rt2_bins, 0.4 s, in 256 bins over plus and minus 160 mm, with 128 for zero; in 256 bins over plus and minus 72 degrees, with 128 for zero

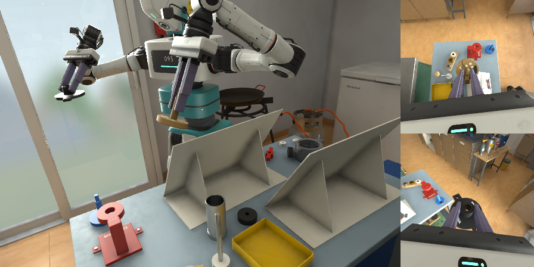R 501 -196 373, 73 18 -66, 24 -97 0, 39. L 519 343 376, 41 -15 -90, -33 -94 0, 17. Base. Camera 988 761 574, -73 -55 -41, -57 82 -8

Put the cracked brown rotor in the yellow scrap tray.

0 128 128 128 128 128 128 194 125 202 120 132 141 119 231 128 128 128
